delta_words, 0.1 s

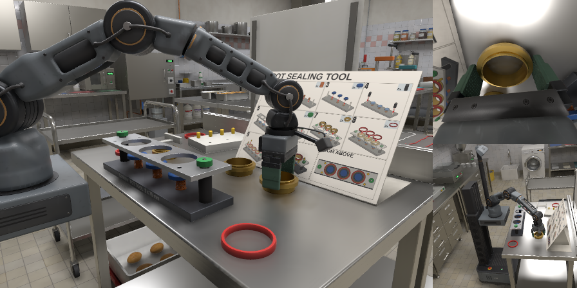R 143 243 650, -1 100 0, -52 -1 -86, 89. Base. Camera 273, 0 24 97, 100 1 0

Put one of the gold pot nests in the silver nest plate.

R left 1 up 11 close 8 B500500500
